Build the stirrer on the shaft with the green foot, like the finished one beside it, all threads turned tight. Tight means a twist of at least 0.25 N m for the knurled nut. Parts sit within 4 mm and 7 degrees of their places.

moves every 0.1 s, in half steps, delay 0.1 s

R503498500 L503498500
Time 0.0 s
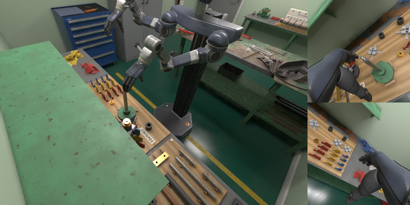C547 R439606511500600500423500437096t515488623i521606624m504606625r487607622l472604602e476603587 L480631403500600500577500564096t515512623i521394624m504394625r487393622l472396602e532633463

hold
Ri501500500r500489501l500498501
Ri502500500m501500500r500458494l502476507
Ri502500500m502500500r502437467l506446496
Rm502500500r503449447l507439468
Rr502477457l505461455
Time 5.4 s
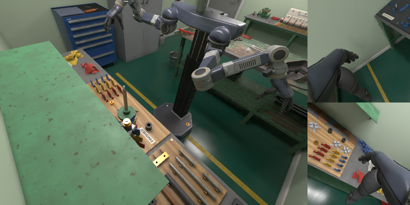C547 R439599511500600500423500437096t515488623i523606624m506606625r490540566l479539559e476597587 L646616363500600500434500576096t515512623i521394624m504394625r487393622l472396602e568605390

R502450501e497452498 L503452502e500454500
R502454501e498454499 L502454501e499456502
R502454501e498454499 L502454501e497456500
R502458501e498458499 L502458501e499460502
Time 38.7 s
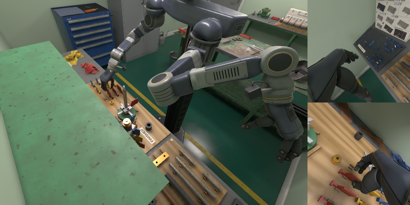C547 R431676441501600500430501428024t515527625i524566626m507566626r490540566l478539560e470623536 L587593300500600500448500585096t515512623i521394624m504394625r487393622l472396602e514581340

hold
hold
hold
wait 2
R503500499
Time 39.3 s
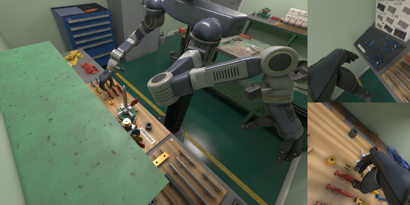C547 R429676442500600500425500433024t515527625i524566626m507566626r490540566l478539560e472625535 L587593300501600500448500585096t515512623i521394624m504394625r487393622l472396602e514581340

hold
hold
hold
R502514501t500506500i500493500m500494500
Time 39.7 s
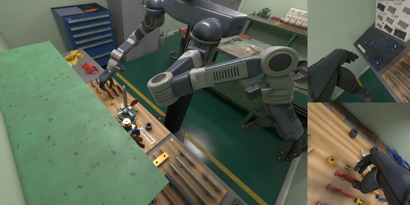C547 R429676441500600500426500433024t515527625i524566626m507566626r490540566l478539560e472625535 L587593300501600500448500585096t515512623i521394624m504394625r487393622l472396602e514581340

R502530501499500502500
R501538503i500492500m500494500
R501534503t500505500i500492500m500494500
R502526501t500505500i500493500m500494500
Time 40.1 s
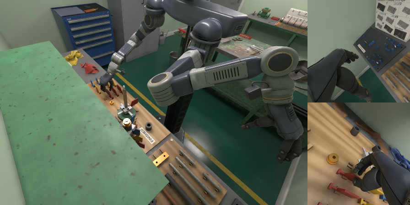C547 R429682441500600500426499433011t515533625i524559626m507560626r490540566l478539560e474627534 L587593300500600500448500585096t515512623i521394624m504394625r487393622l472396602e514581340

R499518502t500505500i500493499m500494500
R501510503t500505500m500494500
Rt500504499i499496499m500498499
Rt501509497i498494498m499497498r500501498l501500498
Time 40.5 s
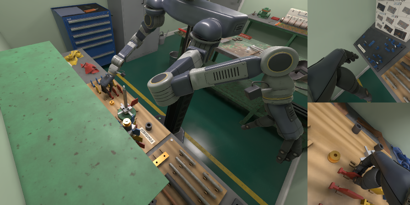C547 R429686441499600500426499433002t515536625i525553626m507553627r490540566l478539560e475628534 L587593300500600500448500585096t515512623i521394624m504394625r487393622l472396602e514581340

R502500501t502515494i498492497m499495496r500500497
Rt502515494i498491496m499494496l501500497
Rr500500497
Rr500500497l501500497
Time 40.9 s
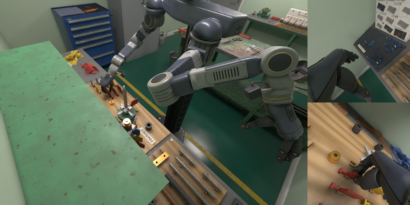C547 R429686441500600500425499433000t515538624i525552626m506553625r490540563l479539557e475628533 L587593300501600500448500585096t515512623i521394624m504394625r487393622l472396602e514581340

Ri497492497r500500497
R502494501r500500497l500500498
R502486501500498500500r500501497l500500498
R501470494500492500500e472482502
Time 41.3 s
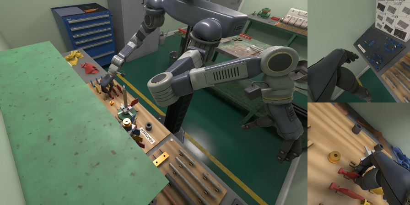C547 R429685441500600500426499433000t515538624i524553626m506553625r490540560l479539554e475628533 L587593300501600500448500585096t515512623i521394624m504394625r487393622l472396602e514581340

R501456480502484501500r500501498l500501498
R500448455503466499500
R499448433504448500500
R501452420504440500500r500501499l500501499
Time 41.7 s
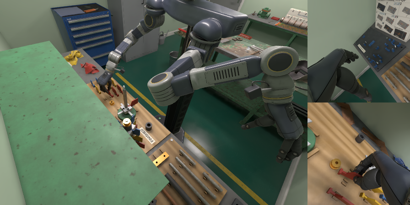C547 R429676434500600501440501420000t515538624i524552626m506554625r490541557l478540552e465623532 L587593300500600500448500585096t515512623i521394624m504394625r487393622l472396602e514581340

R506458420503440499500
R511464423503442499500
R515468425501444498500r500501499l500501499
R520472427501444498500
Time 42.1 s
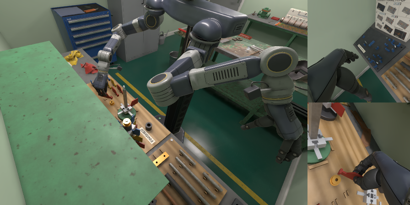C547 R430668417499600505480504402000t514538624i524552626m506554625r490542557l478541551e445609520 L587593300501600500448500585096t515512623i521394624m504394625r487393622l472396602e514581340

R524474429500444500500
R531478428501442498500e471478414
R537482429503440499500
R544486433503438499500
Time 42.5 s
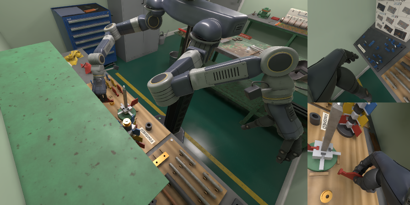C547 R435663401498600505523506403000t514538624i524552626m506554625r490542556l478542551e437602502 L587593300500600500448500585096t515512623i521394624m504394625r487393622l472396602e514581340

R551488436500436500500
R557490443500434500500
R560494451499430502500e513490402
R564496460496428503500e516488408
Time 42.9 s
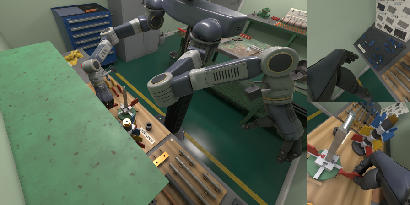C547 R447661387495600505566507425000t514538624i524552626m506554625r490542556l478542551e436601481 L587593300501600500448500585096t515512623i521394624m504394625r487393622l472396602e514581340

R566498470496428503500e523492413
R566500483495428502500e524494423
R564502491496428500500
R558504500496428498500
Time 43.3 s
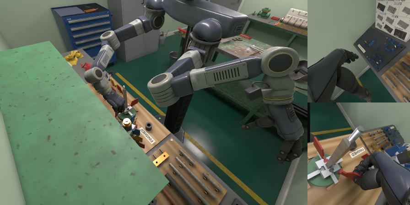C547 R461661381493600499595506470000t514538624i524552626m506554625r490542556l478542551e441599463 L587593300500600500448500585096t515512623i521394624m504394625r487393622l472396602e514581340

R555504507496426498500
R549506513499426497500
R542508518502426496500e539488439
R533510523506430496500e541486444
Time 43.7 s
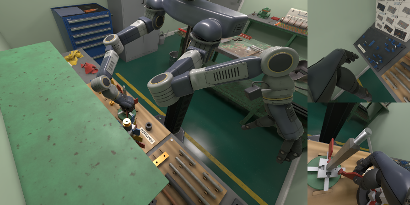C547 R472663382497600495597504525000t514538624i524552626m506554625r490542556l478542551e448599450 L587593300500600500448500585096t515512623i521394624m504394625r487393622l472396602e514581340

R525510526508436497500e542490447
R518508522507450499500e535494461
R510504516504468500500
R504502511502484501500
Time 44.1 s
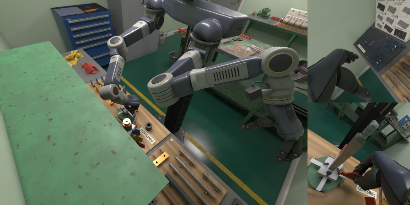C547 R477665386500600499577500563000t514538624i524552626m506554625r490542556l478542551e456597440 L587593300500600500448500585096t515512623i521394624m504394625r487393622l472396602e514581340

hold
hold
hold
hold
hold
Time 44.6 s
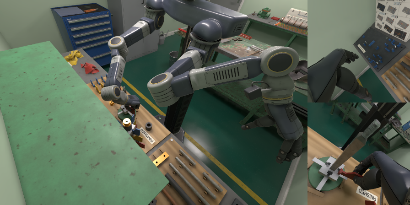C547 R477666387500600500575500566000t514538624i524552626m506554625r490542556l478542551e457597439 L587593300500600500448500585096t515512623i521394624m504394625r487393622l472396602e514581340

R500498504i498491496m500495498r499501500
hold
hold
R502498505
hold
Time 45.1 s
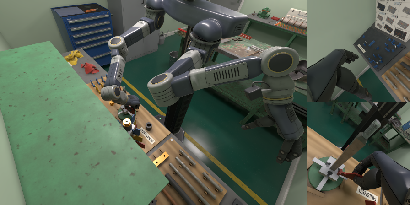C547 R477666387500600500575500566000t514538624i524552625m507554625r490543556l478542551e457597439 L587593300500600500448500585096t515512623i521394624m504394625r487393622l472396602e514581340

hold
R502498505504514497500
R502498505507524495500
R500502504505518494500
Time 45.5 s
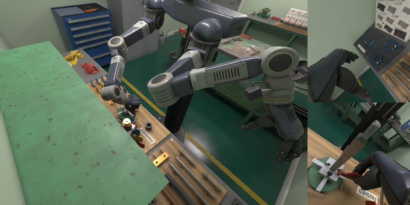C547 R478666387500600501577499563000t514538624i525552625m507554625r490543556l478542551e457597440 L587593300500600500448500585096t515512623i521394624m504394625r487393622l472396602e514581340

R500504504
R502508505
R503512504
R503516504
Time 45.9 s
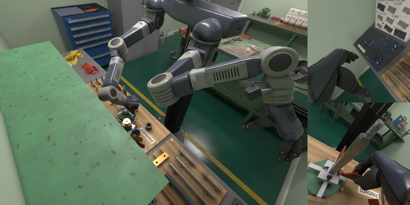C547 R477667387504600503582495557000t514538624i525552625m507554625r490543556l478542551e457599440 L587593300500600500448500585096t515512623i521394624m504394625r487393622l472396602e514581340

R501516503
R500514504499498502500
R500512504
R503510504
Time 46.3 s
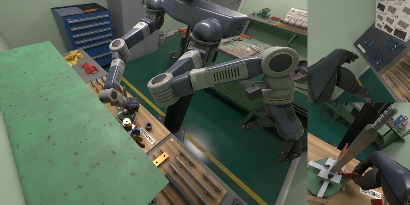C547 R478671388503600503582496557000t514538624i525552625m507554625r490543556l478542551e459600440 L587593300500600500448500585096t515512623i521394624m504394625r487393622l472396602e514581340

R503506504
R501502503
Rt504514495i497492497m499493497
hold
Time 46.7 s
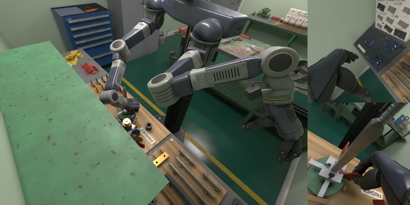C547 R478673388503600503582496558000t514538624i524552625m507554625r490543556l478542551e459601439 L587593300500600500448500585096t515512623i521394624m504394625r487393622l472396602e514581340

hold
Rt502507498i499496499m500497499
R503496504t499500500i501500500m501500500
R503490504t500498500i501501500m500502500
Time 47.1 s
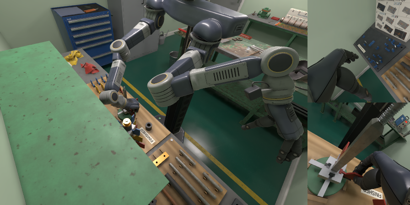C547 R478672387503600503582496558001t515537624i524552626m507554626r490543556l478542551e459601439 L587593300500600500448500585096t515512623i521394624m504394625r487393622l472396602e514581340

R500482504t500498500i500503500m500503500
R496464503500504500500t500497499i500504499m500504499
R493454501499514502500t500493500i500512500m500508500r500499502l500499501e475478515
R481458502498538504500t501493500i500511500m500509500r500500504l501497503e457480533
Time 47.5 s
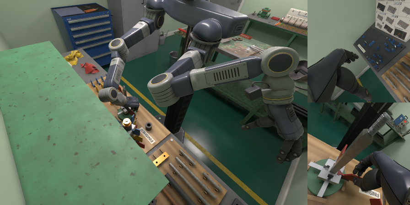C547 R477667387503600503583496556008t514534624i524556625m507558625r490543556l478542551e458600440 L587593300500600500448500585096t515512623i521394624m504394625r487393622l472396602e514581340

R470472503499560506500r500499504l500499504e451496554
R462482506501570507500i499503500r501497504l501499503e454510567
R460488509501572507500r500498504l501499505e457510570
R458490513502572505500r500499505e460510576
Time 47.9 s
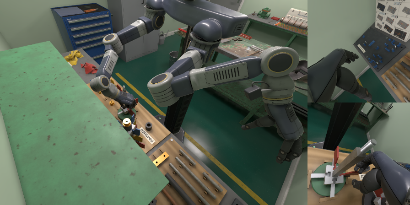C547 R470662387499600503599501515023t515528624i524566626m507566626r490541561l478540555e447598451 L587593300500600500448500585096t515512623i521394624m504394625r487393622l472396602e514581340

R455494518501572503500l500500504e465512581
R452498525501574503500l500500502e470514588
R448502533502574501500r500500501e477514593
R448506542500574500500e483516599
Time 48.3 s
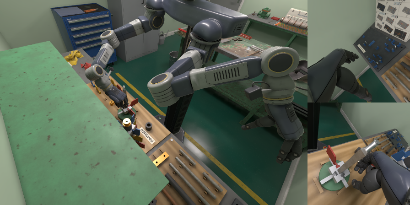C547 R460661391498600505592504461023t515528624i524566626m507566626r490540565l478539559e439601469 L587593300500600500448500585096t515512623i521394624m504394625r487393622l472396602e514581340

R449508549500572500500
R451510559501572498500
R457514566499572497500
R464518574499570497500e521516613
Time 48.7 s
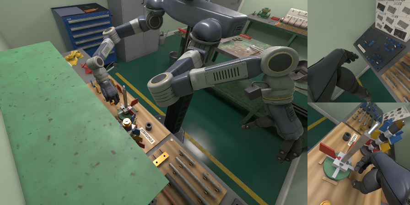C547 R448663402502600505558503418023t515528624i524566626m507566626r490540566l478539559e437605492 L587593300500600500448500585096t515512623i521394624m504394625r487393622l472396602e514581340

R470518579497568496500e530512611
R476520582498568495500e541514607
R479520583498568495500
R483522585498566495500
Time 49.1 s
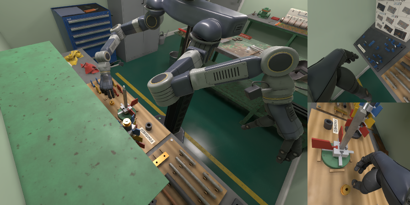C547 R442667418507600501510501400023t515528624i524566626m507566626r490540566l478539559e443608517 L587593300500600500448500585096t515512623i521394624m504394625r487393622l472396602e514581340

R487522585498566495500
R489522586498566495500
R490520584500566496500
R490520580499566497500
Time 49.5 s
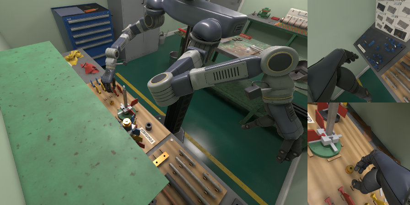C547 R439672436510599495461499408023t515528624i524566626m507566626r490540566l478539559e460615537 L587593300500600500448500585096t515512623i521394624m504394625r487393622l472396602e514581340

R489518573497562496500
R491514556499546497500
R494510535501530498500
R497504516501514498500
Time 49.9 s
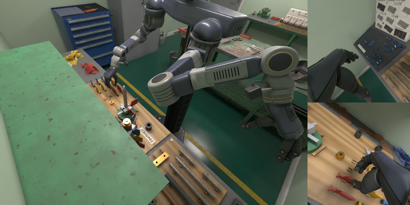C547 R436675449509599489428499430023t515528624i524566626m507566626r490540566l478539559e482623544 L587593300500600500448500585096t515512623i521394624m504394625r487393622l472396602e514581340

hold
hold
hold
R504516502t500503501i500495500m499495500
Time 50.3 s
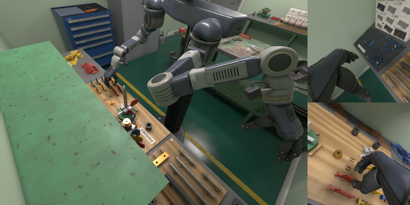C547 R436676450509599489426500433023t515528624i524566626m507566626r490540566l478539559e485624544 L587593300501600500448500585096t515512623i521394624m504394625r487393622l472396602e514581340

R505530498t500504501i500494500m499494500
R505536498t500505500i500494500m500494500
R504536497t500507500i500494500m500494500
R504530497t500506500i500494500m500494500
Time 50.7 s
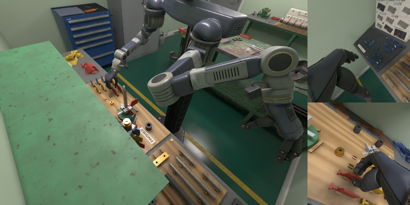C547 R437682450509599490426500433013t515532625i524560626m506560626r490540566l478539559e486625543 L587593300500600500448500585096t515512623i521394624m504394625r487393622l472396602e514581340

R504520500t500506500i500494500m500494500
R502508501t500506499i500493499m500494499
Rt500503499i500496499m500497499
Rt500507497i499497498m500497498
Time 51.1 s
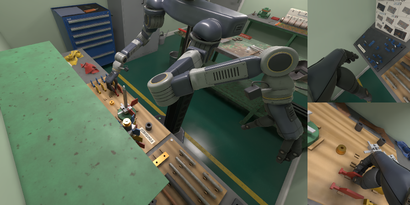C547 R437686449509599489426500433002t515537625i524554626m506554626r490540566l478539559e487627542 L587593300500600500448500585096t515512623i521394624m504394625r487393622l472396602e514581340

Rt501513495i498495497m499495497r500500497l501500498
Rt501517494i498493497m499494496
Rt501515495r500500497l501501497
Rr500500497l501501497
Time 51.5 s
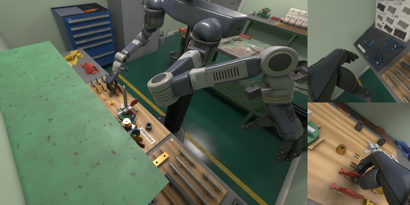C547 R437686449509599490426500433000t515539624i524554625m506554625r490540563l479539558e487627542 L587593300501600500448500585096t515512623i521394624m504394625r487393622l472396602e514581340

Rt502514495m500493497
R502494501r500500497l500500498
R502488501r500500497l500500498
R501474498500498500500
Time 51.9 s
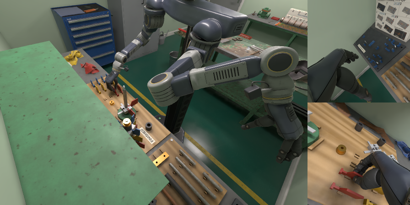C547 R437686449509599490426500433000t515539624i524554625m506554625r490540561l479540555e487627542 L587593300501600500448500585096t515512623i521394624m504394625r487393622l472396602e514581340

R499462488502492501500r500501497l500501498
R493452465502476501500
R487446440500460500500
R486448424500450500500r500501499l500501499
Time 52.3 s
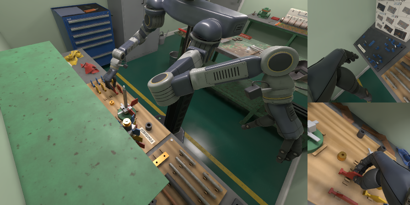C547 R436677444510599492435500424000t515539624i524554625m506554625r490541557l478541552e480624541 L587593300500600500448500585096t515512623i521394624m504394625r487393622l472396602e514581340

R487454418499448502500
R492456416499448502500
R499458415499446502500r499501499
R509464413498446499500e420460418
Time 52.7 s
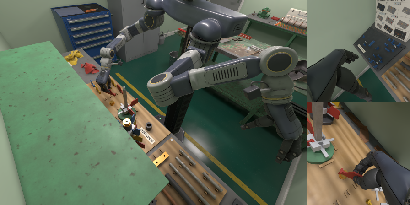C547 R433667426512599497469501405000t515539624i524554625m506554625r490542557l478542551e456615531 L587593300501600500448500585096t515512623i521394624m504394625r487393622l472396602e514581340

R518470413498446499500e434470408
R529478414498444499500e450480402
R538486418498442499500e464490396
R544496424498440499500e474492394
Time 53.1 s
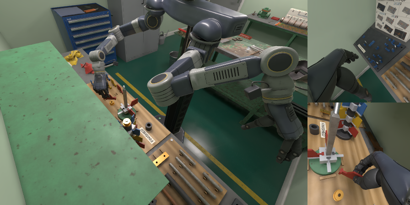C547 R438662407513599502511501401000t515539624i524554625m506554625r489542556l478542551e441608511 L587593300501600500448500585096t515512623i521394624m504394625r487393622l472396602e514581340

R550504429498438499500e485494390
R557510439500440500500e496496394
R556514449499446502500e505496404
R544512466497460501500
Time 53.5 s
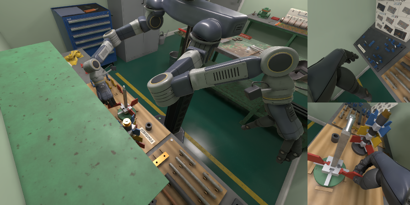C547 R449663392512599508553500415000t515539624i524554625m506554625r489542556l478542551e438607487 L587593300501600500448500585096t515512623i521394624m504394625r487393622l472396602e514581340

R529508481498474499500
R516504494500488500500
hold
R500498504
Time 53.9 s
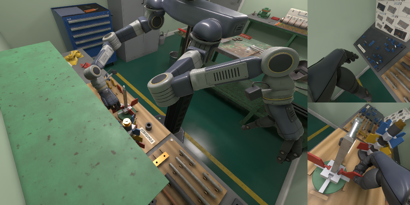C547 R455665388510599509566500425000t515539624i524554625m506554625r489542556l478542551e440607477 L587593300500600500448500585096t515512623i521394624m504394625r487393622l472396602e514581340

hold
hold
hold
R501502503498500499500
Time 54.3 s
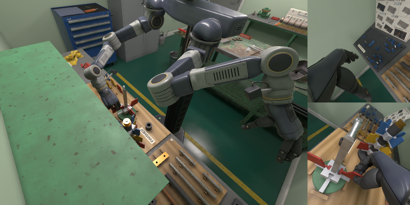C547 R455665388510599509566500425000t515539624i524554625m506554625r489542556l478542551e440607477 L587593300500600500448500585096t515512623i521394624m504394625r487393622l472396602e514581340

R501508503497500496500
R501512503
R503514504
R503516504
